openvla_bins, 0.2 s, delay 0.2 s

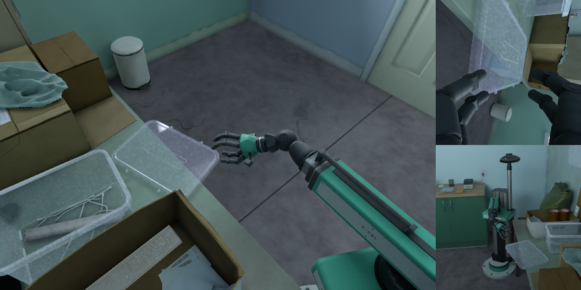R 9 20 1062, -89 14 43, -42 -64 -65, 61, tips 18 -38 146, 18 39 146, -18 39 146, -18 -39 146. Camera 931, 0 -64 -77

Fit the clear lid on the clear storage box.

128 138 140 128 128 128 125 128 128 128 128 128 128 128 128 128 128 128 128
